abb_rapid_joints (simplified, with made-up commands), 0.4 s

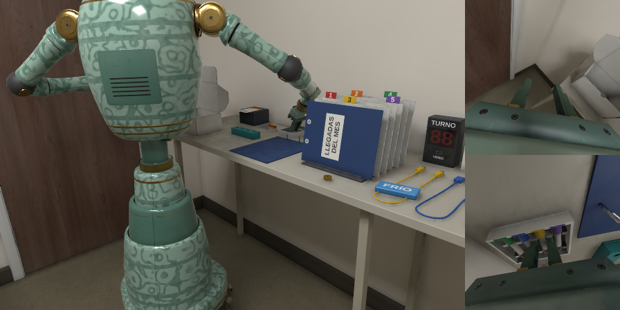R joints -2 57 -5 65 109 -68 -56, 360 -553 19, 32 30 -90, -68 74 0, 17. L joints -3 56 -24 126 25 -47 -115, 438 265 164, 78 -24 -58, -18 -97 17, 45. Torso joints 420. Base. Camera -1213 -380 437, 95 7 -32, 6 -100 -5
T_ROB_R: MoveAbsJ [-1.6,57.2,-5.1,65.2,108.7,-68.5,-55.7], v10, fine, tool0;
T_ROB_R: g_MoveTo 16.8;
T_ROB_L: MoveAbsJ [-2.8,55.7,-24.2,125.6,25.2,-47.0,-115.5], v10, fine, tool0;
T_ROB_L: g_MoveTo 44.7;
Set_torso [420.5];
Set_base [0.0,0.0,0.0];

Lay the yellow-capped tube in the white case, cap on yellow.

T_ROB_R: MoveAbsJ [-2.7,58.0,-4.7,66.6,109.0,-68.2,-54.9], v20, fine, tool0;
T_ROB_R: g_MoveTo 16.9;
Set_base [-0.1,0.1,0.0];
